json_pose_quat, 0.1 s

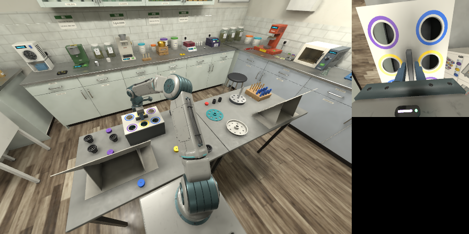R 659 84 1007, 0 0 -100, -100 0 0, 23. Base. Camera -3 116 1623, 64 -30 -71, -42 -91 0
{"arm": {"position": [0.659, 0.084, 1.007], "rotation": [0.001, 0.705, -0.709, 0.002], "gripper": 0.023}, "base": [0.000, 0.000, 0.000]}

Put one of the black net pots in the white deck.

{"arm": {"position": [0.658, 0.084, 1.013], "rotation": [0.002, 0.706, -0.708, 0.001], "gripper": 0.029}}
